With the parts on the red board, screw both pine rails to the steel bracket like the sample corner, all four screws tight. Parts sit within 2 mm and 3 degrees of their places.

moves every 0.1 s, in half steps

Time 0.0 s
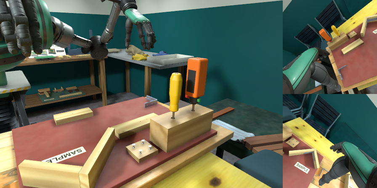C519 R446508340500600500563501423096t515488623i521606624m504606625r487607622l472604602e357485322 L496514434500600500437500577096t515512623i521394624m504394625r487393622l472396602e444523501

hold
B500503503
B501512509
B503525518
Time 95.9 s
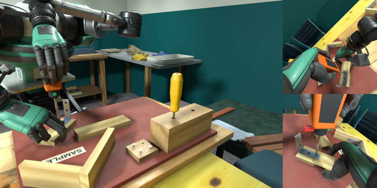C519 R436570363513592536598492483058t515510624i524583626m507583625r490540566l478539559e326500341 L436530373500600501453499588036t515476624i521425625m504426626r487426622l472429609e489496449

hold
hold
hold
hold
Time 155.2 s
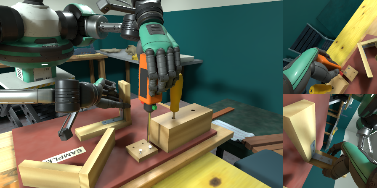C519 R484556389580538547451498587048t515515625i524578626m506578626r490541563l479539557e377528339 L504529349500600502477498597033t529473623i519423625m504429625r488433621l472429609e492499454

hold
R500500500500498500500
R500500500500494500500
R501498502500494500500
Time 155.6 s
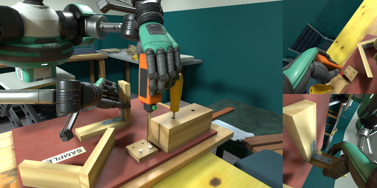C519 R484556389579538549448498586048t515515625i524578626m506578626r490541563l479539557e378528339 L504529349500600502477498597033t529473623i519423625m504429625r488433621l472429609e492499454

R501498502500494500500
R501500502500494500500
R501500502500494500500
R501498502500494500500
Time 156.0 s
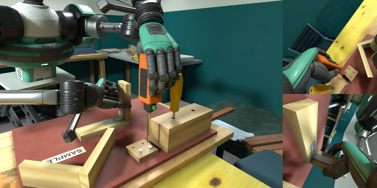C519 R484556390577538552445497583048t515515625i524578626m506578626r490541563l479539557e380528339 L504529349500600502477498597033t529473623i519423625m504429625r488433621l472429609e492499454

R500498500500494500500
hold
hold
hold
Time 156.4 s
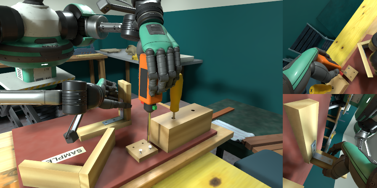C519 R484556390575538554443497582048t515515625i524578626m506578626r490541563l479539557e382528340 L505529349500600502477498597033t529473623i519423625m504429625r488433621l472429609e492499454

hold
hold
hold
hold
R500498500
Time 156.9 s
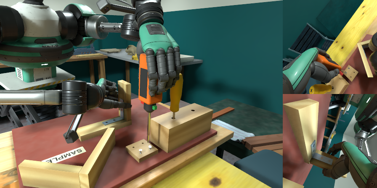C519 R484556389575538554443497582048t515515625i524578626m506578626r490541563l479539557e382528340 L505529349500600502477498597033t529473623i519423625m504429625r488433621l472429609e492499454

hold
Lt497460481i500525494m501516493r501501500
hold
hold
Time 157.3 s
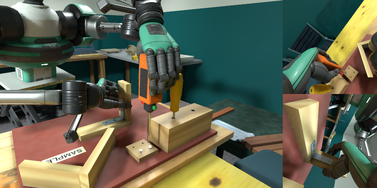C519 R485556389575538554443497582048t515515625i524578626m506578626r490541563l479539557e382528340 L505529349500600502477498597032t529473623i518423625m503429625r488434621l472429609e492499454

Lr500499501
hold
hold
Li501524494m501515494r499499500
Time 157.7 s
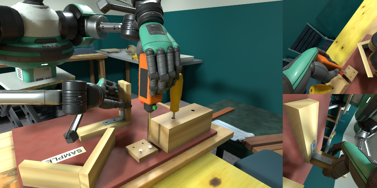C519 R485556389575538554443497582048t515515625i524578626m506578626r490541563l479539557e382528340 L505529349500600502477498597032t529473623i518423625m503429625r488433622l472429609e492499454

R501498502
hold
hold
Lr500501499
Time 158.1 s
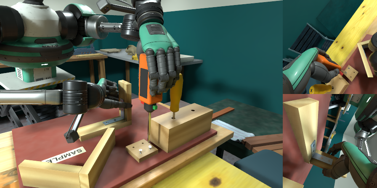C519 R485556390575538554443497582048t515515625i524578626m506578626r490541563l479539557e382528340 L505529349500600502477498597032t529473623i518423625m503429625r487432622l472429609e492499454

hold
Lr500502499
Lr500503499
hold
Rt500502500 Lr500501500
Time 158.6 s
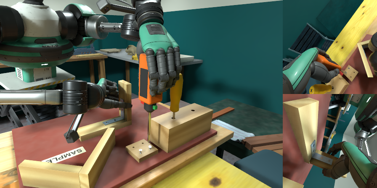C519 R485556390575538554443497582048t515515625i524578626m506578626r490541563l479539557e382528340 L505529349500600502477498597032t529473623i518423625m503429625r487434620l472429609e492499454

Rt500501500i500499500m500499500
Rt500499500i500501500m500501500 Lt496461481r500499501
Rt500499500i500502500m500502500
Rt500498500i500503500m500502500
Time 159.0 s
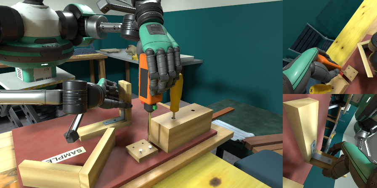C519 R485556390575538554443497582050t515514625i524579626m506579626r490541563l479539557e382528340 L504529349500600502477498597032t529473623i518423625m503429625r487433621l472429609e492499454

Rt500497500i500503500m500503500 Lr500498500
Rt500494500i500505500m500506500r500500501l500500501
Ri500505500r500500502l500500502
Lr501504499
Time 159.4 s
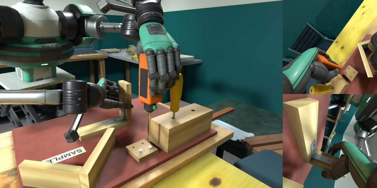C519 R485556389575538554443497582061t515509625i524585626m506585626r490541564l479539558e382528340 L504529349500600502477498597032t529473623i518423625m503429625r487432621l472429609e492499454

Rr500500502
Rr500499501
Lr500498501
hold
Rm500500499
hold
R497498499
R481486488 L498498501500504500500
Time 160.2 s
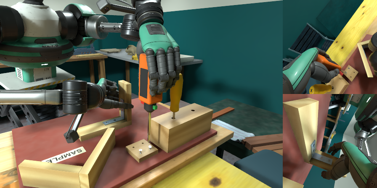C519 R485556389575538554443497582063t515508625i524585626m506585625r490540566l479539559e382528340 L505529349500600502477498597032t529473623i518423625m503429625r488432622l472429609e492499454

R464474477498502501500 L500500500499506498500
R453470470494500508500 L500500500499506498500
R453476470489498517500 L498500501499506498500
R461488474483498523500 L498500501500506500500
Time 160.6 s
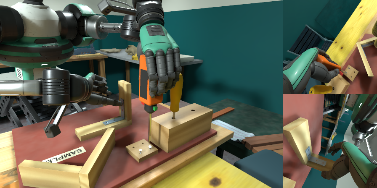C519 R476551383573544552443498582063t515508625i524585626m506585625r490540566l479539559e374523336 L505530349501600502481498598032t529473623i518423625m503429625r488432622l472429609e492500454

R467498478478498529500 L500500500500506500500
R470502481477500531500 L499500498499506498500
R470504481477500531500 L499500498499506498500
R470504481477498531500 L498500501501506497500
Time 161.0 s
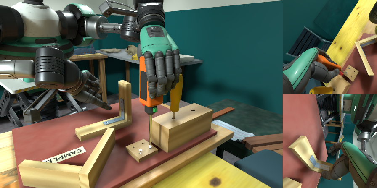C519 R469552378561567543443499582063t515508625i524585626m506585625r490540566l479539559e374516334 L505531348502600502486499599032t529473623i518423625m503429625r488432622l472429609e492500453

R472504480477498531500 L498500501502506499500
R472504482477500531500 L501500502
R472504482477500531500e516470497
R472510482478498529500
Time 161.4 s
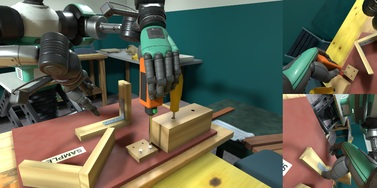C519 R462554374543585531443499582063t515508625i524585626m506585625r490540566l479539559e376510333 L505531348502600503489498599032t529473623i518423625m503429625r488432622l472429609e492500453

R475518483480498526500 L498496501
R482536492488500519500 Lt495461481
R492544496494500508500
R497530499
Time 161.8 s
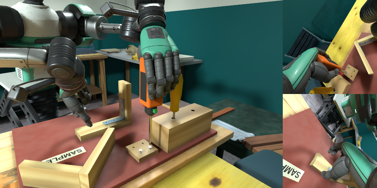C519 R458561371530593522442499582063t515508625i524585626m506585625r490540566l479539559e379510333 L505531348502600502488498599032t529473623i518423625m503429625r488432622l472429609e492500453

R498510501
hold
hold
R501508502
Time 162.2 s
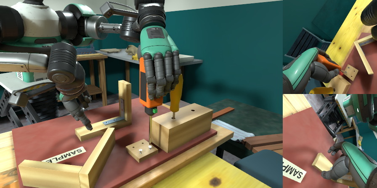C519 R458563371531593522442499582063t515508625i524585626m506585625r490540566l479539559e379510333 L505531348502600502489498599032t529473623i518423625m503429625r488432622l472429609e492500453

R501518502 L500500500
R500522500
R498520501 L498500501
R499520503499500503500 L498500501
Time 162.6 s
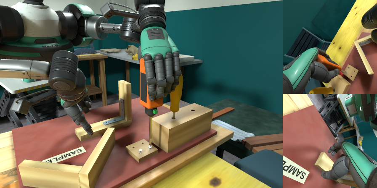C519 R458567371530593522442499582063t515508625i524585626m506585625r490540566l479539559e379512334 L505532348502600502489498599032t529473623i518423625m503429625r488432622l472429609e492501453

R499518503
R501510502500500500500
L499498503
hold
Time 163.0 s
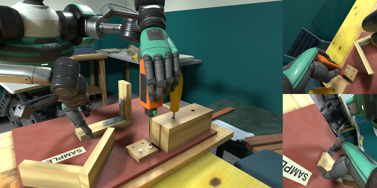C519 R458570371530593522442499582063t515508625i524585626m506585625r490540566l479539559e380513334 L505532348502600502489498599032t529473623i518423625m503429625r488432622l472429609e492501453

hold
hold
hold
hold
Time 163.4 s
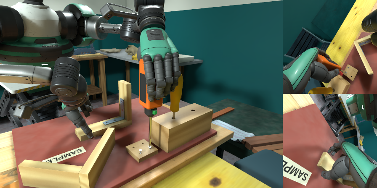C519 R458570371530593522442499582063t515508625i524585626m506585625r490540566l479539559e380513334 L505532348502600502489498599032t529473623i518423625m503429625r488432622l472429609e492501453

L501498502
hold
hold
hold
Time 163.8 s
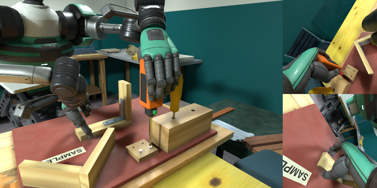C519 R458570371530593522442499582063t515508625i524585626m506585625r490540566l479539559e380513334 L505532348502600502489498599032t529473623i518423625m503429625r488432622l472429609e492501453

L499498503
hold
hold
hold
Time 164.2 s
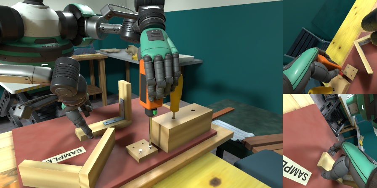C519 R458570371530593522442499582063t515508625i524585626m506585625r490540566l479539559e380513334 L505532349502600502488498599032t529473623i518423625m503429625r488432622l472429609e492501454

hold
hold
hold
hold
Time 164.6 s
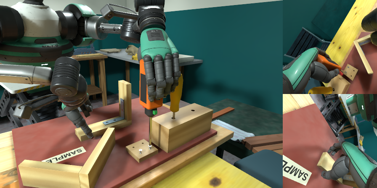C519 R458570371530593522442499582063t515508625i524585626m506585625r490540566l479539559e380513334 L505532349502600503488498599032t529473623i518423625m503429625r488432622l472429609e492501454

hold
hold
L498494501
L498482501
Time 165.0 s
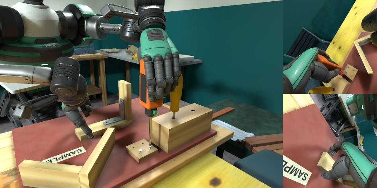C519 R458570371530593522442499582063t515508625i524585626m506585625r490540566l479539559e380513334 L505532349502600503488498599032t529473623i518423625m503429625r488432622l472429609e492501453

L497468503
L493454509
L481450519500498500500
L459462540500496500500
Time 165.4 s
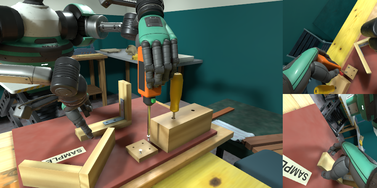C519 R458570371530593522442499582063t515508625i524585626m506585625r490540566l479539559e380513334 L503524351502600502488498599032t529473623i518423625m503429625r488432622l472429609e493498455

L437480561500494500500e530500559
L427488570500492500500e529500564
L426488573500492500500e523500560
L426490571503494501500e517502549
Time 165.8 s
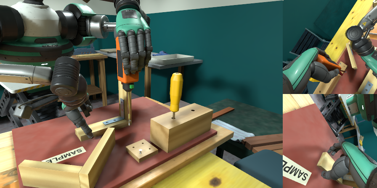C519 R458570371530593522442499582063t515508625i524585626m506585625r490540566l479539559e380513334 L489521364503600501483499598032t529473623i518423625m503429625r488432622l472429609e499498467

L427492570503494501500e515500543
L429502568503492501500e512502538
L437512561e508506533
L460526538501496502500e504512522
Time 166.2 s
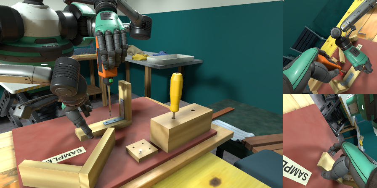C519 R458570371530593522442499582063t515508625i524585626m506585625r490540566l479539559e380512334 L475522378503600502478499598032t529473623i518423625m503429625r488432622l472429609e501499476

L484536514e502518512
L496528501e501512504
L500508500
hold
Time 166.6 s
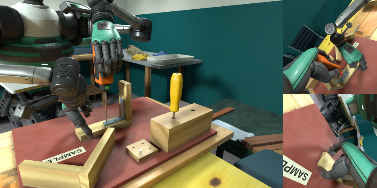C519 R458570371530593522442499582063t515508625i524585626m506585625r490540566l479539559e380513334 L473527380502600502477498597032t529473623i518423625m503429625r488432622l472429609e501501477

hold
L498500501
L498504501
L501506502
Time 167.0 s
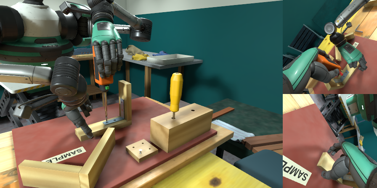C519 R458570371530593522442499582063t515508625i524585626m506585625r490540566l479539559e380513334 L473528380502600502477498597032t529473623i518423625m503429625r488432622l472429609e501502477

L501502502
hold
hold
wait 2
L497498499
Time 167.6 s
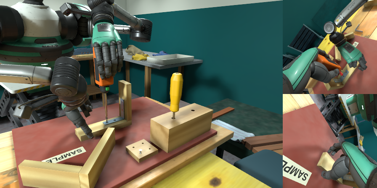C519 R458570371530593522442499582063t515508625i524585626m506585625r490540566l479539559e380513334 L473528380502600502477498597032t529473623i518423625m503429625r488432622l472429609e501502478

hold
Lt494460481
hold
hold
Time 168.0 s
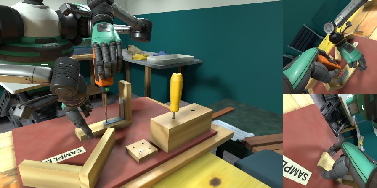C519 R458570371530593522442499582063t515508625i524585626m506585625r490540566l479539559e380513334 L472529380502600502477498597032t528473623i518423625m503429625r488432622l472429609e501502478

hold
L501496502
hold
hold
L500498500
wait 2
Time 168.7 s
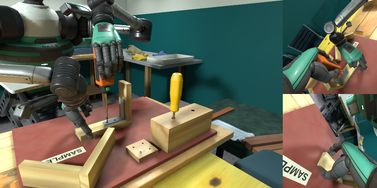C519 R458570371530593522442499582063t515508625i524585626m506585625r490540566l479539559e380513334 L473529380502600502477498597032t528473623i518423625m503429625r488432622l472429609e501502478

hold
L498498501
L498500501
hold
L500500500
L500500500
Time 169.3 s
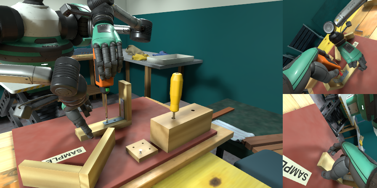C519 R458570371530593522442499582063t515508625i524585626m506585625r490540566l479539559e380513334 L473529380502600502477498597032t528473623i518423625m503429625r488432622l472429609e501502478

L500502500
hold
hold
L499498503
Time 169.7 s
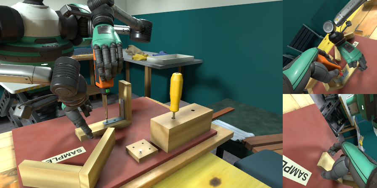C519 R458570371530593522442499582063t515508625i524585626m506585625r490540566l479539559e380513334 L473530380502600502477498597032t528473623i518423625m503429625r488432622l472429609e501503478

Lt496460481
hold
hold
hold
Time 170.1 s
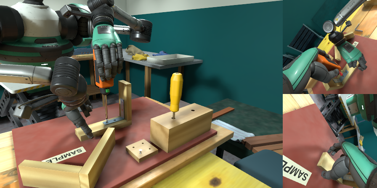C519 R458570371530593522442499582063t515508625i524585626m506585625r490540566l479539559e380513334 L473530380502600502477498597032t528473623i518423625m503429625r488432622l472429609e501503478

hold
L500498500
hold
hold
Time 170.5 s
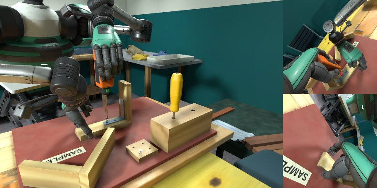C519 R458570371530593522442499582063t515508625i524585626m506585625r490540566l479539559e380513334 L473530380502600502477498597032t528473623i518423625m503429625r488432622l472429609e501503478

hold
L497500499
hold
L497498499
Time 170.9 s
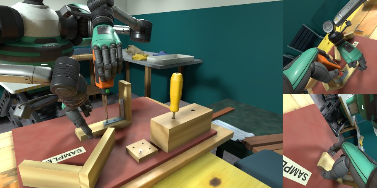C519 R458570371530593522442499582063t515508625i524585626m506585625r490540566l479539559e380513334 L473530380502600502477498597032t528473623i518423625m503429625r488432622l472429609e501503478

L499498498
hold
hold
L499498503
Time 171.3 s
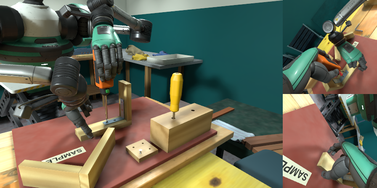C519 R458570371530593522442499582063t515508625i524585626m506585625r490540566l479539559e380513334 L473530379502600503477498597032t528473623i518423625m503429625r488432622l472429609e501503477

L501498504
L501498504
hold
hold
